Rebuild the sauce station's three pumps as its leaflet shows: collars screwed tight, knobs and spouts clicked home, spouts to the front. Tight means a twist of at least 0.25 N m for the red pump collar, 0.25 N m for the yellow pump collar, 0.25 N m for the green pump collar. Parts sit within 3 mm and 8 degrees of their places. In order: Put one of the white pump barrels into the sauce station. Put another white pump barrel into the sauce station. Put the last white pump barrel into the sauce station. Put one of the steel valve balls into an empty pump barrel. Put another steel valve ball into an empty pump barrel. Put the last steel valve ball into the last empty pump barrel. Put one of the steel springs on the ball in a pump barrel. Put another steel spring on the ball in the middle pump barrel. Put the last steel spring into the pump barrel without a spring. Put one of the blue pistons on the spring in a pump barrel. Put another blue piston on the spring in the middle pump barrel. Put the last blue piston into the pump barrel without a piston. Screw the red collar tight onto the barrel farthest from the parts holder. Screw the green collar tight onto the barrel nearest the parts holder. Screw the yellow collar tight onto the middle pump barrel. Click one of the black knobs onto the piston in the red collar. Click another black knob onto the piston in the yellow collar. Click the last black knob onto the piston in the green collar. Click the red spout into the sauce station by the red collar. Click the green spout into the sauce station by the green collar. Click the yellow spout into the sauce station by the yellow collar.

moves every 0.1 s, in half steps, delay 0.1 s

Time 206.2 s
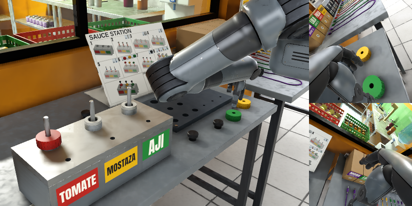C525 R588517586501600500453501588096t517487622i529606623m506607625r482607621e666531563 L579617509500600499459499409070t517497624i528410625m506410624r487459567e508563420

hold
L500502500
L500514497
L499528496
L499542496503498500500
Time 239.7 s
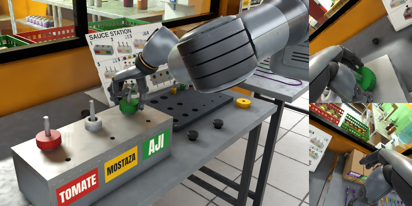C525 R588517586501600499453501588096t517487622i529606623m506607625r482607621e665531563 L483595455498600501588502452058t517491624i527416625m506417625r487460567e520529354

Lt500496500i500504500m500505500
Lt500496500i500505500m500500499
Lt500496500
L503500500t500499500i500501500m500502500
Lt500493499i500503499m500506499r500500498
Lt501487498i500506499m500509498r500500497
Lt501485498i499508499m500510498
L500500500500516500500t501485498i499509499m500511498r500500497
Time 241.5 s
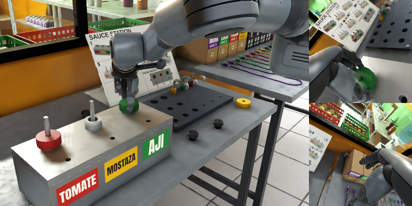C525 R588517586500600499453501588096t517487622i529606623m506607625r482607621e666531563 L483596455499600502509502400049t517486623i526421624m506421624r487459557e518511356

L503500500500576497500
L503500500500588497500e462566538
R500500500 L501500499500602500500
R501500501 L501500501500610500500
L501500501499610499500
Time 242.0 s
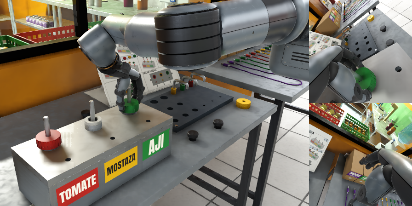C525 R587517586500600500453501588096t517487622i529606623m506607625r482607621e665531563 L483596455501600502436502423049t516486624i526421624m506421624r486457556e509526365

L503500500497610500500e458534585
L503500500499606501500
L503500500499588501500
L503500500499562501500i500506500m500507499e482500547
L503500500499534501500
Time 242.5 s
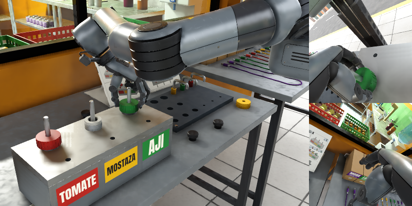C525 R587517586501600499453501588096t517487622i529606623m506607625r482607621e665531563 L483596455503600501400503509049t517487624i526422624m506422624r486457556e500537385

hold
hold
Lt500487499i500504500m500505499
Lt500496500i500502500m500502500
L503500500499496501500t500501500i500499500m500499500
L503500500499492501500t500501500
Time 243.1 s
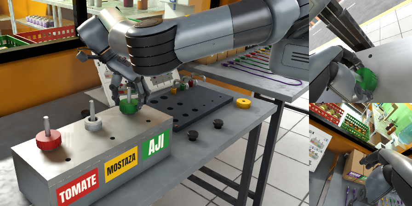C525 R588517586501600499453501588096t517487622i529606623m506607625r482607621e665531563 L483596455503600500403503524050t518489624i526422625m506422625r486457556e498536388

L500500500500476500500t500501500i500497500m500498500
L499502499501454501500t500501500i500497500m500497500
L499502496500426503500t500504500i501493500m500493500r500501502e517478446
L499500496500402500500t499507500i501492500m500492500r500502505
R499498496 L500498494500392500500t499505500r500503506
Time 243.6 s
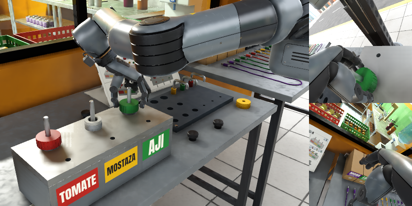C525 R588517586501600499453501588096t517487622i529606623m506607625r482607621e666531563 L483596455502600500402502481059t518492624i527416625m506417625r486457557e500534382

L500498497501390501500t499501500i500497500r500502507
R500500500 L500500500501388501500r500501505
R503502503 L501500501501392501500r500500504e546420439
L500500500501406501500
R501500501 L500500500501420501500
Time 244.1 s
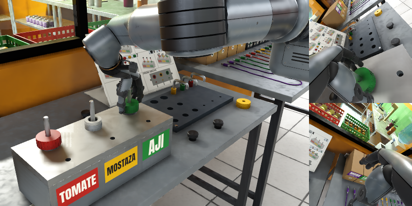C525 R588517586501600499453501588096t517487622i529606623m506607625r482607621e665531563 L483596455500600501463501407066t517495624i527412625m506412625r487460566e511520362

L501500499501428501500r500500501
L501500499501434501500
L501498501503442500500
L503498503504446501500
L504500501501448501500e513512484
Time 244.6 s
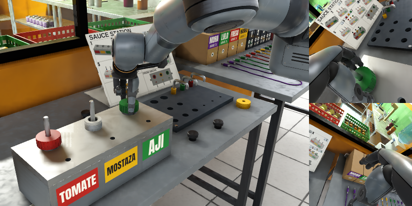C525 R588517586501600499453501588096t517487622i529606623m506607625r482607621e665531563 L483596455500600501524501403066t517495624i527412625m506412625r487460567e518508357

L506502503501438501500e511540480
L503502500501424501500e510568482
L499498501503420503500
L497496500501430501500
L499498501500446503500
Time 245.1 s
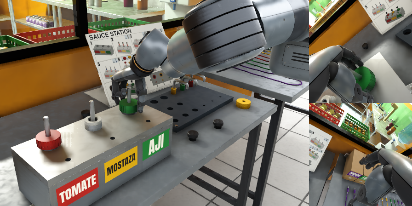C525 R588517586500600499453501588096t517487622i529606623m506607625r482607621e665531563 L483596455499600502578502437066t517495624i527412625m506412625r487460567e521521353

L501500501499472501500
hold
hold
L501500501500500500500
hold
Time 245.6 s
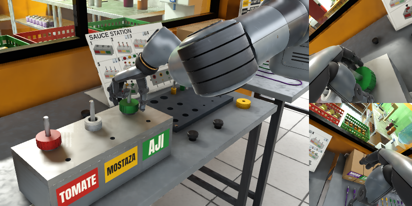C525 R588517586500600499453501588096t517487622i529606623m506607625r482607621e665531563 L483596455498600501588502452066t517495624i527412625m506412625r487460567e520530354

L500500500
Lt500497500i500502500m500504500
Lt500496500i500503500m500505500
Lm500505500
Lt500496500i500503500m500505500
Lt500496500i500503500m500505500
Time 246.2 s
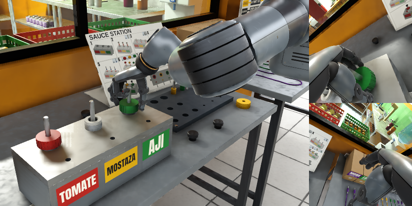C525 R588517586500600499453501588096t517487622i529606623m506607625r482607621e665531563 L483596455498600501588502452060t517492624i527414625m506417625r487460567e520530354

Li500504500m500501500
Lt500496500i500504500
Lt500496500i500504500
Lt500496500i500505500
Lt500496500i500500499
Li500502499m500503499r500500499
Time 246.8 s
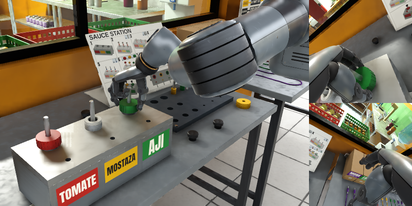C525 R588517586501600499453501588096t517487622i529606623m506607625r482607621e665531563 L483596455498600501588502452051t517486624i527418625m506418625r487460567e520530354

Lt501491499i500505500m500506499r500500497
Lt501485498i499509500m500509498
Lr500500497
L500498500500508500500t501484497i499510499m500510498r500500497
L500500500500528500500r500500497
L500500500500550500500r500500497
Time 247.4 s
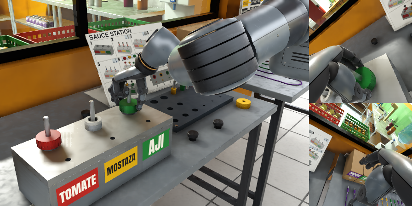C525 R588517586501600499453501588096t517487622i529606623m506607625r482607621e665531563 L483596455498600501585502448048t517485624i527420625m506420625r487460562e520529354

L501500499499566499500i499508499r500500497
L503500500499578499500
L501500499500576500500r500499497
L500500497501564499500
L499500499500558500500
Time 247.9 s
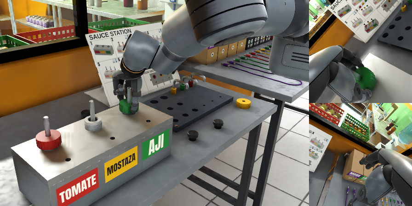C525 R587517586501600500453501588096t517487622i529606623m506607625r482607621e665531563 L483596455499600502538502407048t516485623i527420625m506420625r487459558e521512354

L499500499500556500500t502484498r500499499
L500500497499560499500
L500500500499566499500
L501500501499572499500e472544523
L501498499499582499500
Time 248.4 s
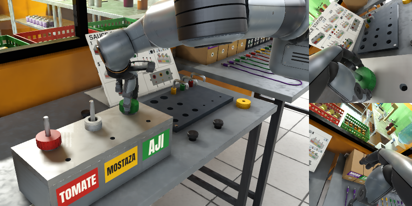C525 R588517586500600499453501588096t517487622i529606623m506607625r482607621e665531563 L483596455500600503482502402048t517485624i527420625m506421624r487458557e516515357

L501498499499596499500
L500500500499606499500
L501500501499610499500
L501500501497610500500e455544588
L501500501499610501500
